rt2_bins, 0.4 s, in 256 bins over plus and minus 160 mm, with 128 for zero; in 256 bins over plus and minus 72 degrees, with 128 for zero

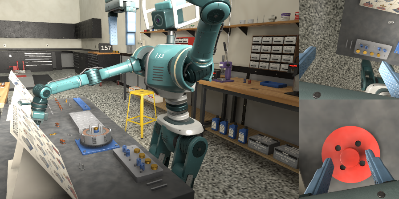R 661 -162 932, 26 1 -97, 3 -100 0, 56. L 435 408 1361, 0 0 -100, 0 -100 0, 110. Base. Camera 655 997 1355, -45 -86 -23, -89 46 1

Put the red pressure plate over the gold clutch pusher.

0 127 128 111 128 128 128 125 128 128 128 128 128 128 0 128 128 128
